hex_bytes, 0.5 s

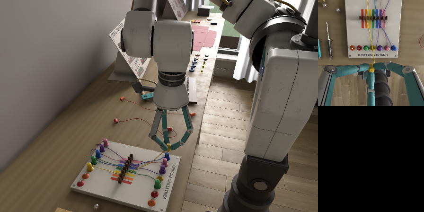R 27 466 457, -1 100 0, 72 0 69, 8, tips 0 -10 198, 9 6 199, -9 5 199. Base. Camera 645, 0 59 81, 100 -1 0

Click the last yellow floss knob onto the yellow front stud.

7628D67F6800800800F5F800800800800800800800800800800800800
